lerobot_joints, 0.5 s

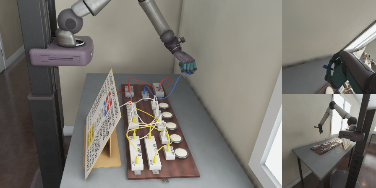R joints -10 54 2 89 97 -42 -49, 663 -12 1015, 16 -14 -98, 62 -76 21, 0, tips 17 35 106, 19 57 108, 7 45 63, -10 43 56, -22 41 51. Torso joints 853. Base. Camera 253 -1192 1510, 12 88 -46, 99 -10 6
{"j1.pos": -9.7, "j2.pos": 54.2, "j3.pos": 1.6, "j4.pos": 88.7, "j5.pos": 96.7, "j6.pos": -42.2, "j7.pos": -49.5, "grip.pos": 0, "thumb_x.pos": 17.1, "thumb_y.pos": 35.3, "thumb_z.pos": 105.6, "index_x.pos": 18.9, "index_y.pos": 56.6, "index_z.pos": 108.0, "middle_x.pos": 6.7, "middle_y.pos": 45.0, "middle_z.pos": 62.6, "ring_x.pos": -10.1, "ring_y.pos": 43.1, "ring_z.pos": 55.9, "little_x.pos": -21.7, "little_y.pos": 41.3, "little_z.pos": 51.1, "t1.pos": 852.9, "forward.pos": 0.0, "left.pos": 0.0, "turn_left.pos": 0.0}

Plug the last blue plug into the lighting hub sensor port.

{"j1.pos": -22.9, "j2.pos": 42.6, "j3.pos": 4.1, "j4.pos": 106.3, "j5.pos": 95.5, "j6.pos": -59.3, "j7.pos": -63.1, "grip.pos": 0, "thumb_x.pos": 18.3, "thumb_y.pos": 41.3, "thumb_z.pos": 103.2, "index_x.pos": 19.9, "index_y.pos": 50.6, "index_z.pos": 104.3, "middle_x.pos": 6.8, "middle_y.pos": 44.5, "middle_z.pos": 63.0, "ring_x.pos": -10.4, "ring_y.pos": 42.6, "ring_z.pos": 56.0, "little_x.pos": -21.0, "little_y.pos": 40.5, "little_z.pos": 52.0, "t1.pos": 852.9, "forward.pos": 0.0, "left.pos": 0.0, "turn_left.pos": 0.0}
